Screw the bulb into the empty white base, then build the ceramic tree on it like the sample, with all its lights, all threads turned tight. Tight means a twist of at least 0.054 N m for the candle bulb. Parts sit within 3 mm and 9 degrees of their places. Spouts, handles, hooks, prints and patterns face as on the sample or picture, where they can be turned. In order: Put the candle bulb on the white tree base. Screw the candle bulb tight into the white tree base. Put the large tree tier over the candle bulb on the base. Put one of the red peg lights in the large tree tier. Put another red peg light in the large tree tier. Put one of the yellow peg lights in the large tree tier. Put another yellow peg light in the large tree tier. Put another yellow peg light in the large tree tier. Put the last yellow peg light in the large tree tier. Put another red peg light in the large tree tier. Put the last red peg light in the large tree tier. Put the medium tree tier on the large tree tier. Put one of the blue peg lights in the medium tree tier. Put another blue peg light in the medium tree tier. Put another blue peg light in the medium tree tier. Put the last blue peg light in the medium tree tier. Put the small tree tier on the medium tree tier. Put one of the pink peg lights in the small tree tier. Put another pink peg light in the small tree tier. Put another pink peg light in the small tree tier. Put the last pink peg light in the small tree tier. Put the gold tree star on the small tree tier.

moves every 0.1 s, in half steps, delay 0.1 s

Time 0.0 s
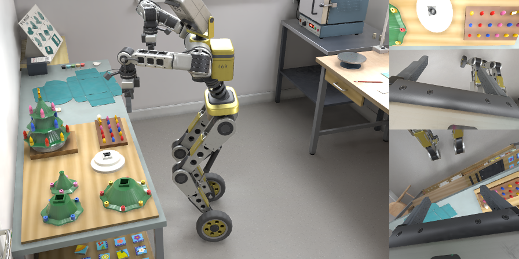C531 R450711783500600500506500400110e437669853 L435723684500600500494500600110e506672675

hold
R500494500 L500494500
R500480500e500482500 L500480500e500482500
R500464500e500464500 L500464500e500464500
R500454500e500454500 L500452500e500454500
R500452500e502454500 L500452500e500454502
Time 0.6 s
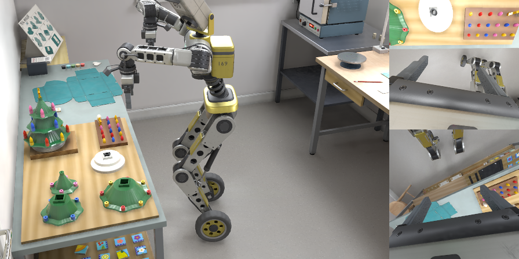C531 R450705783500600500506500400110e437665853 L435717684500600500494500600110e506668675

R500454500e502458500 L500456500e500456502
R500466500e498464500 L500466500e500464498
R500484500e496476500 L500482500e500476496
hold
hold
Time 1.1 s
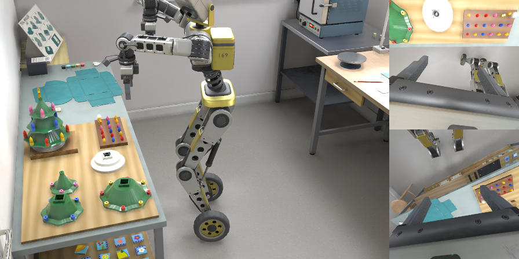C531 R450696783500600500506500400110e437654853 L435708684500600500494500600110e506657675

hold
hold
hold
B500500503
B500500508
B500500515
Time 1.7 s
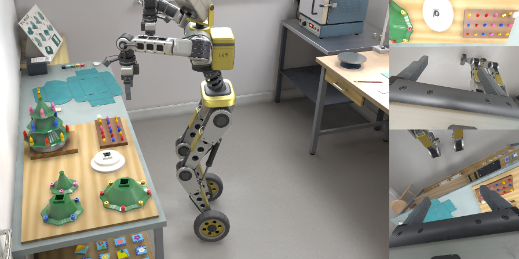C531 R450697783500600500507500400110e437654853 L435708684500600500494500600110e506657675

B500500522
B500500529
B500500536
L502500498 B500500542
R502500498 B500500548
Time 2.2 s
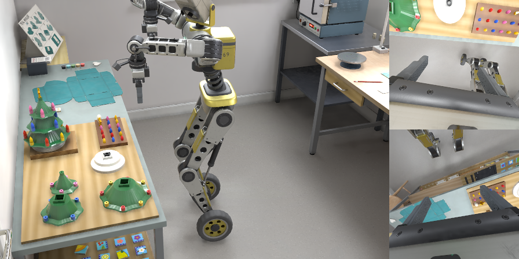C531 R452696776500600500517500401110e432654845 L448708675500600500483500599110e518657674

B500500553
B500500558
B500500563
B500500568
L502500500 B500500572
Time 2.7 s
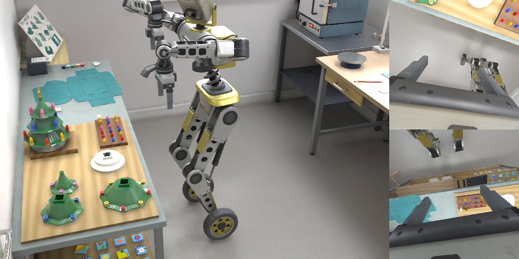C531 R458697762500600500538500408110e424654826 L476708663500600500462500593110e544657677

B500500575
B500500577
B500500579
B500500582
B500500583
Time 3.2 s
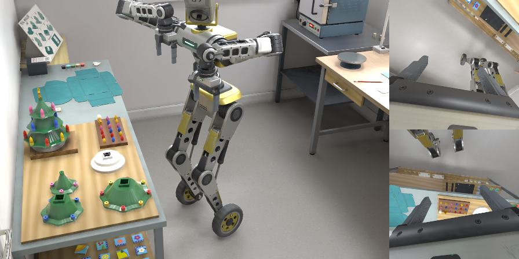C531 R471697746500600500563500423110e420654798 L518708657500600500437500578110e578658689

B500500583
B500500583
B500500583
B500500582
B500500580
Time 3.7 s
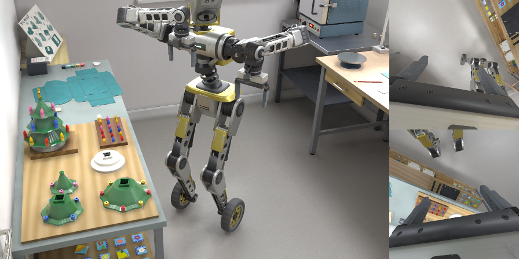C531 R490697734500600500584500446110e425654767 L562708664500600500416500554110e609658713

B500500578
B500500575
B500500571
B500500567
B500500563
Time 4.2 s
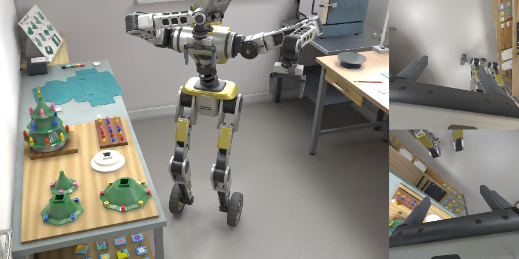C531 R509697729500600500596500473110e438654742 L598708682500600500404500528110e629658743

B500500558
B500500553
B500500548
L498500498 B500500542
B500500535
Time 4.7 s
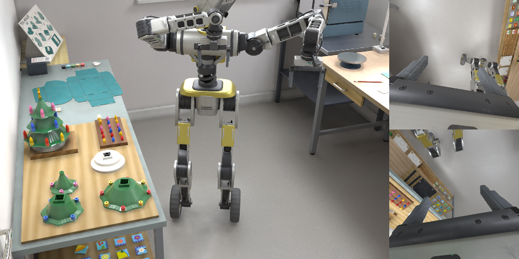C531 R524697728500600500600500493110e452654726 L620708701500600500400500507110e638658769

B500500528
B500500522
B500500515
R498500498 L498500498 B500500508
B502500504
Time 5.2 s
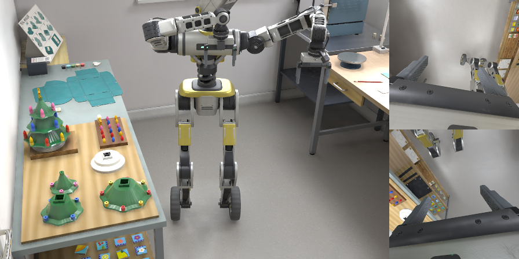C531 R530696729500600500600500502110e459654719 L628709710500600500400500498110e641657781

B508500505
R500500500 B517500509
B526500515
B535501520
L502500500 B543501525
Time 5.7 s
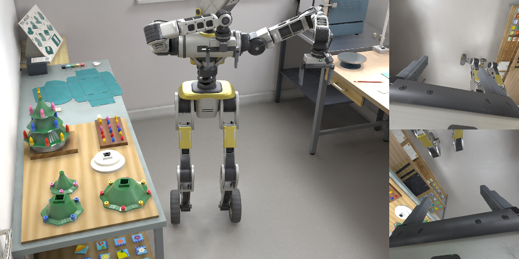C531 R532696721500600500600500506110e462654711 L632708705500600500400500495110e641657777

R502500498 B550501529
B556502533
B561502536
B565502538
B567502539
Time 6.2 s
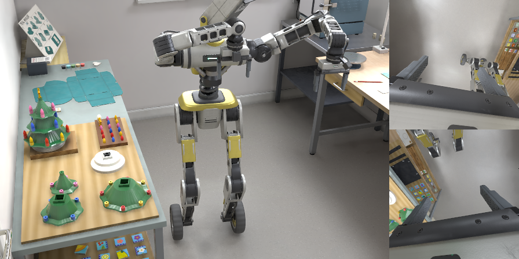C531 R544696694500600500598500518110e474654677 L645708690500600500402500483110e645657764

B568503540
B568503540
B567503539
B564502537
B560502535
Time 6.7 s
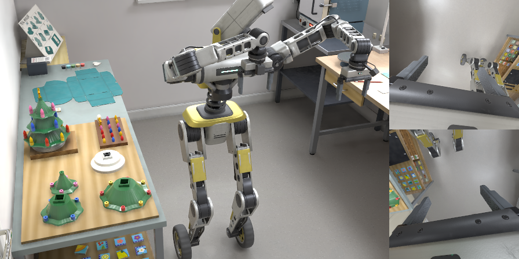C531 R563696661500600500595500532110e497654634 L663708673500600500405500468110e652657746

B555502532
L500500502 B549501529
B542501524
B533501520
B525500515
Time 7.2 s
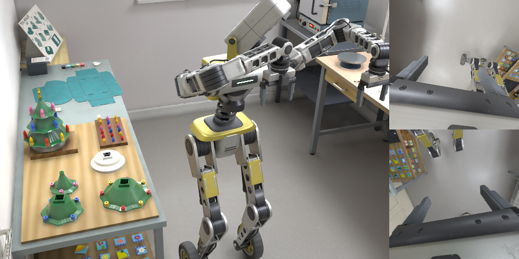C531 R580696640500600500591500542110e518654604 L678709662500600500409500458110e659657733

B516500509
L498498500
B502500497
B503500489
B507500480
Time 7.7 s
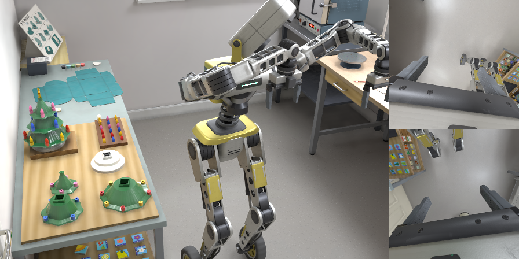C531 R583696636500600500590500544110e524654597 L681708660500600500410500456110e662657729

R500502496 L500502496 B511499472
B515499464
R498500498 L498500498 B517499456
B519500449
L500500498 B522499443
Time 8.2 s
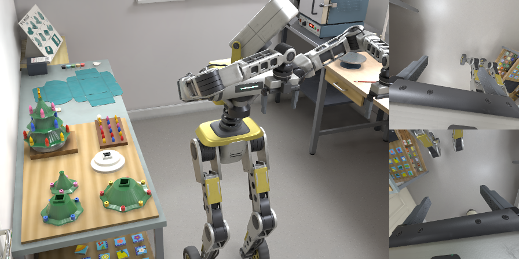C531 R578696624500600500595500532110e515654594 L678709635500600500405500469110e667657710

L500500498 B524499438
B525498432
B527498427
B529498424
L498500498 B529498422
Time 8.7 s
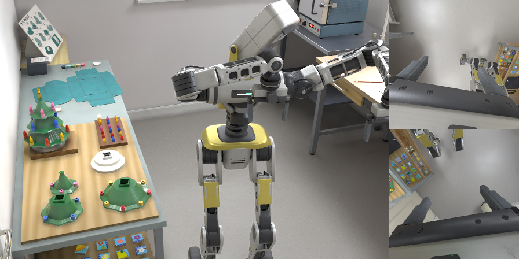C531 R564696604500600500600500507110e496654591 L663708589500600500400500494110e672657666

B530498419
R498500502 B530498418
B530498418
B530497420
B530497421
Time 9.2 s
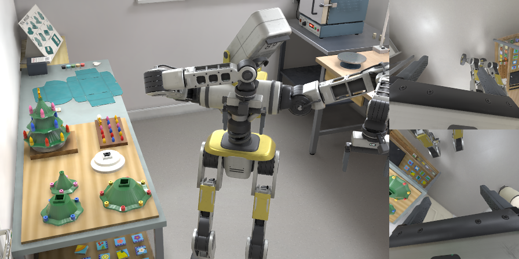C531 R541696587500600500597500476110e472654595 L631709542500600500403500525110e663657612

B529498424
B527499427
B525499432
B523498437
B522498443
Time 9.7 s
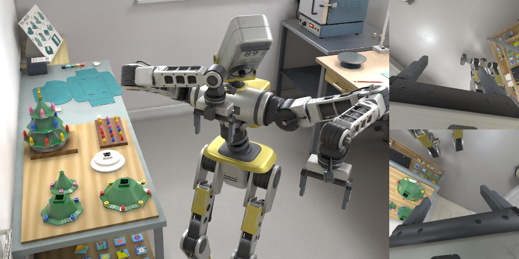C531 R516696577500600500587500450110e452654604 L590709509500600500414500550110e640657567

B519499449
L502500500 B516500456
B514500463
B511500471
L502500500 B508500479
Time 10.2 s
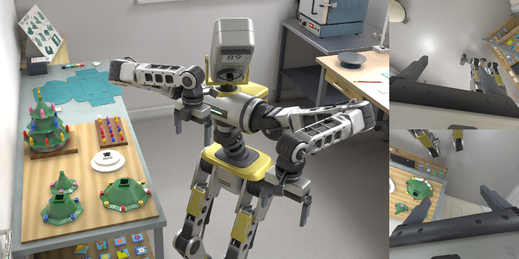C531 R500696575500600500577500436110e441654613 L561708495500600500424500564110e618657542

R502500500 B504500488
L504500502
hold
hold
hold
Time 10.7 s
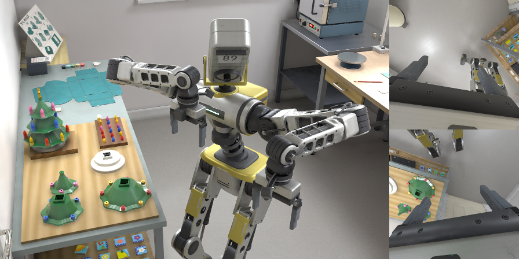C531 R497696575500600500575500433110e439654616 L557709494500600500426500567110e614657538

hold
B497500500
B493500499
B491500499
hold
hold
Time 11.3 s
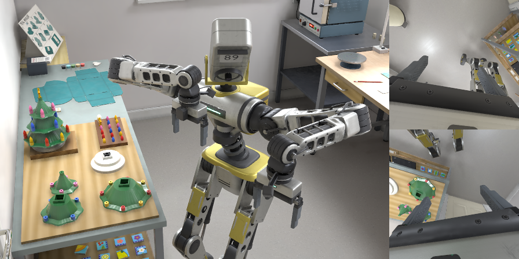C531 R499696577500600500575500433110e440654618 L558708496500600500426500567110e615657539

hold
hold
R498498502500502500500
R492498499500506498500
R482498497500510496500
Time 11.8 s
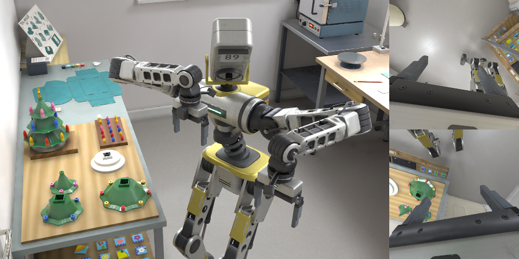C531 R499696577500600500574500433110e440654618 L558708496500600500426500567110e615657539

R474496496498514496500
R466496496498518496500
R458496497498524494500
R448496496499528492500
R440496500501532490500
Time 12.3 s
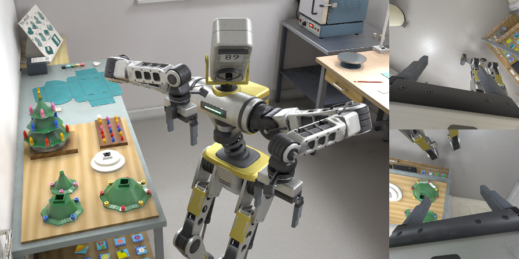C531 R491695576504600499563496422110e435656623 L558709496500600500426500567110e615657539

R434496502501536490500
R425498505501542490500
R419502511501546488500e458530555
R413506516501548486500e458536563
R408510524503550486500e463534570
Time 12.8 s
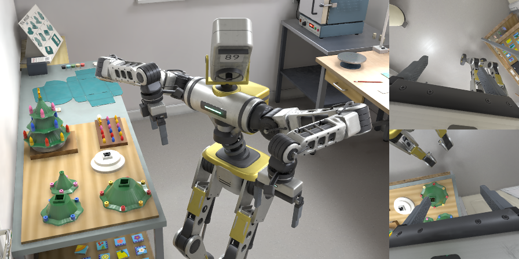C531 R472695577514599496530492405110e424662636 L558708496500600500426500567110e615657539

R404512532505554486500
R401516537505558486500
R401522547505560484500
R402528558507560482500
R405532568509562483500
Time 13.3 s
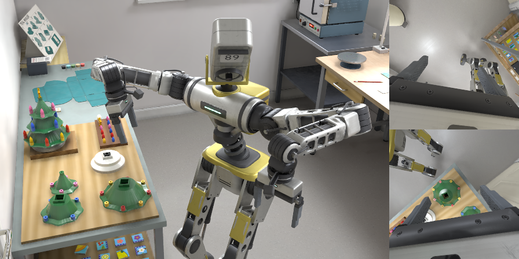C531 R445699586524596489477495403110e416671658 L558709496500600500426500567110e615657540

R409534576511564483500
R414538584511566483500
R420540593513566483500
R425542601513564483500
R431544608511562485500
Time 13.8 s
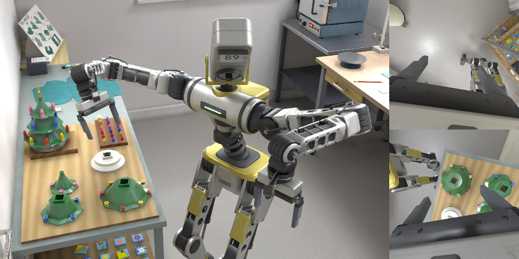C531 R421709608532593481425512435110e417682685 L558709496500600500426500567110e615657540

R434548614509556489500
R434550620506548494500
R431552630504538502500
R430554642503526510500
R433556656505514518500
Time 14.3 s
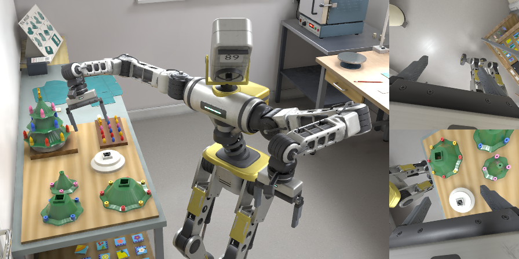C531 R402722640528592472405522479110e430689711 L558709496500600500426500567110e615657540

R441556660506504524500
R455552657510496525500e563512548 Le500498500
R470546650513490521500e556516538
R483542639513486519500
R493538630515486515500
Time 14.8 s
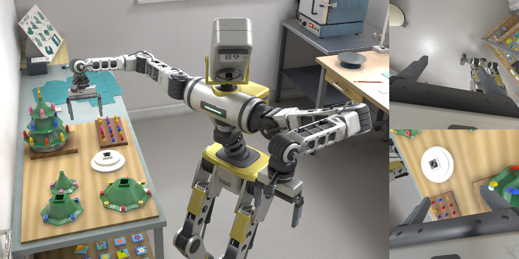C531 R388736683509597477402505483110e448692726 L558708496500600500426500567110e615657540

R504532621517486511500e541504521
R510528613515486509500e539504519
R515524601514488507500e539502517
R518520589514490505500e531506512
R521516578514490503500e525506510
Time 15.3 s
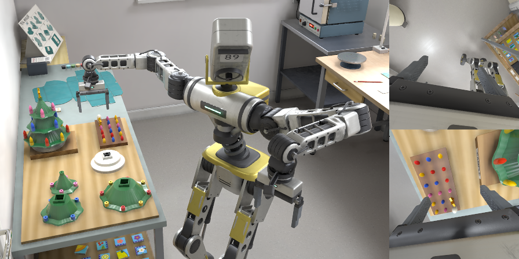C531 R389745715501600490404498471110e460693732 L558709496500600500426500567110e615657539

R520514563510492501500e522502507
R517512549508494499500e518502505
R512508535506496500500
R508504523504496500500
hold
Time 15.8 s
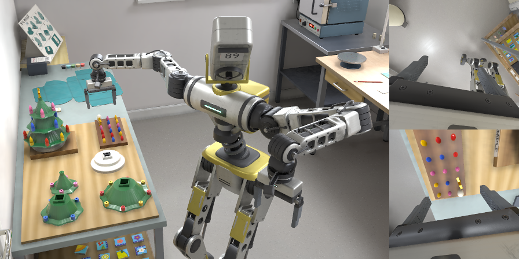C531 R394749732500600499407500464110e466694734 L558709496500600500426500567110e616657539

R500500502
hold
hold
R498502502500500500460
R483520511500500500460
R469538520500500500460
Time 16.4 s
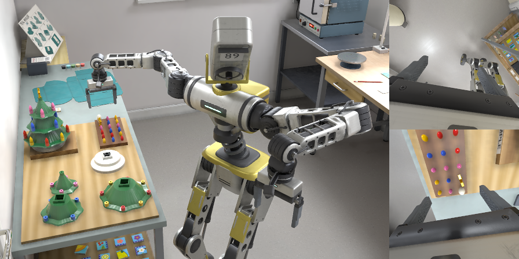C531 R394749733500600500407500463093e466694734 L558709496500600500426500567110e616657539

R462546526500500500462
R466542524
R479524515
hold
hold
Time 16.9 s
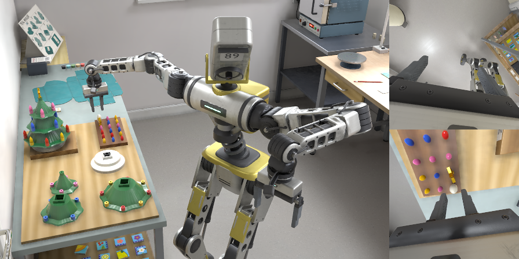C531 R386759738500600500407500463032e457695731 L558708496500600500426500567110e616657539

hold
hold
hold
R502518504
R502538506
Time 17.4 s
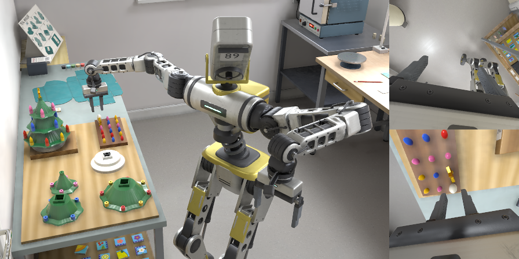C531 R386759739500600500407500463032e457695731 L558709496500600500426500567110e616657539

R502550504e496520496
R502552502
R500544502
R500532502502502500500
R500516500
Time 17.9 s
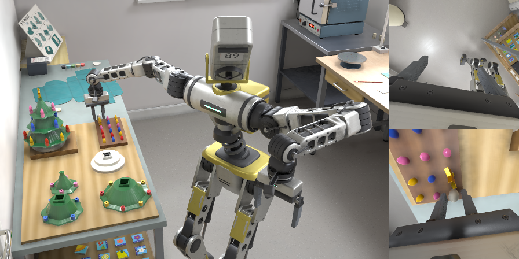C531 R386772740500600500407500463032e456699730 L558708496500600500426500567110e616657539

R500504498500500500500
hold
R500500500500500500468
hold
hold
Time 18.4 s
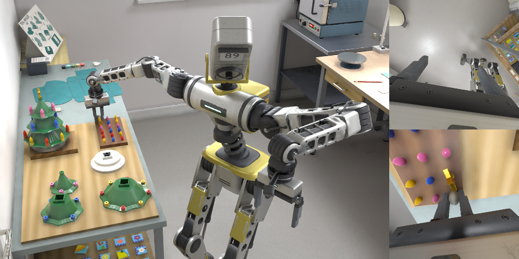C531 R386773740500600500407500464021e455699730 L558709496500600500426500567110e616657539

hold
R500496500
R500474500
R500448498
R505426486500496500500
R510414469500492500500e523486512
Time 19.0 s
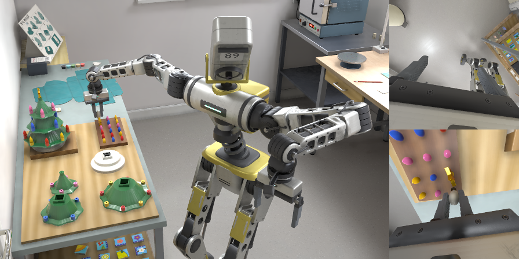C531 R386765739500600500407500464021e456697730 L558709496500600500426500567110e616657539

R516428443500488500500
R521452419498484500500
R526476406498480498500
R529492402500478498500e512500505
R529500400500478500500e500506500
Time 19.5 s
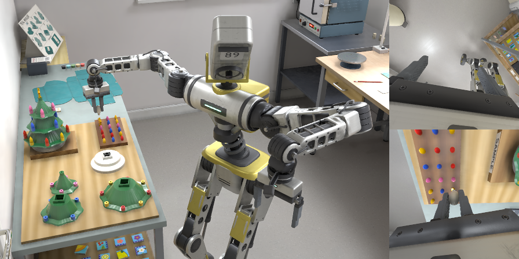C531 R392751720500600500413500450021e463694733 L558709496500600500426500567110e616656539

R527502400498478500500e494504498
R527500398498478500500e486498495
R529502398498478498500e478496493
R527502400498478498500e471500488
R527500400500478500500e465498486
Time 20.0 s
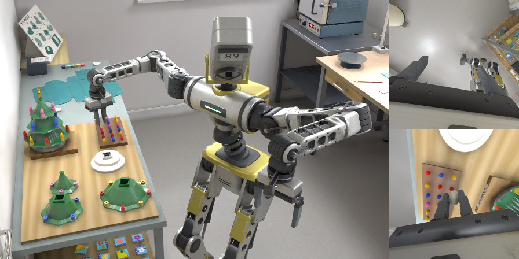C531 R400751692500600500426500433021e461694732 L558709496500600500426500567110e615657539

R527500400500478500500e455496479
R529502400498480500500e452496475
R527506400498480500500e446492470
R526512406500480500500e442492464
R521522429500484500500
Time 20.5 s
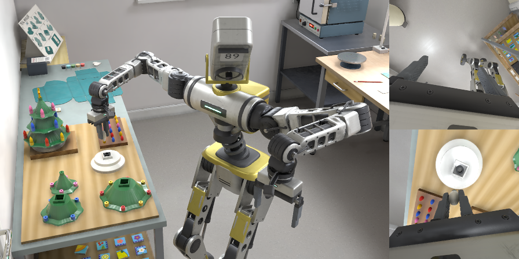C531 R407752665500600500440500420021e448693726 L558709496500600500426500567110e615657539

R513530459498490500500
R505522482
R500508494
hold
hold
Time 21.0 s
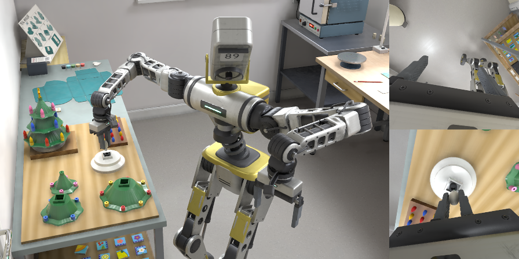C531 R410757656500600500446500416021e441692721 L558708496500600500426500567110e615657539

R502512502
R504522502
R504522500
R500516500
R500508500
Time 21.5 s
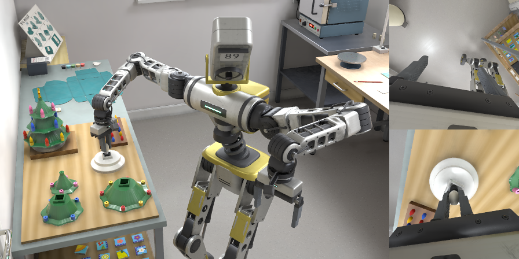C531 R410761657500600500446500416021e441691721 L558709496500600500426500567110e616657539

R500502500
hold
hold
R500504500
R500506500500506500500
R500504500500542500500
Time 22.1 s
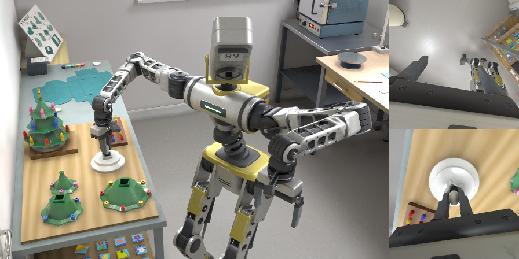C531 R410762657500600500445500416021e440691721 L558709496500600500426500567110e616657539

R500504500500580500500
R500506500500596500500
R500506500500600500500e502506498
R500506500500602500500
R500506500500602500500
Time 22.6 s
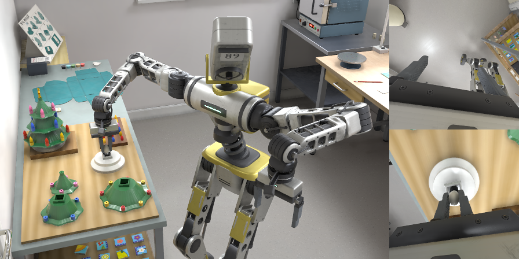C531 R410762657500600500403500477021e440691720 L558708496500600500426500567110e616657539

R500506500500602500500
R500506500500602500500
R500506500500602500500e504506502
R500506500500602500500
R500506500500602500500
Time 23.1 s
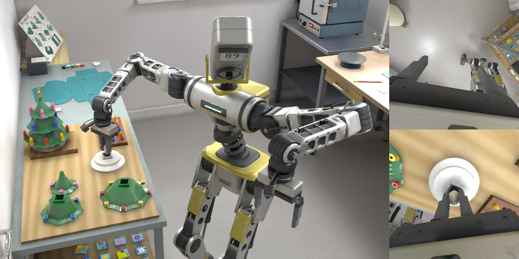C531 R410762657500600500425500566021e440692720 L558709496500600500426500567110e616657539

R500506500500600500500
R500506500500600500500
R500506500500602500500e502504500
R500506500500602500500
R500506500500602500500
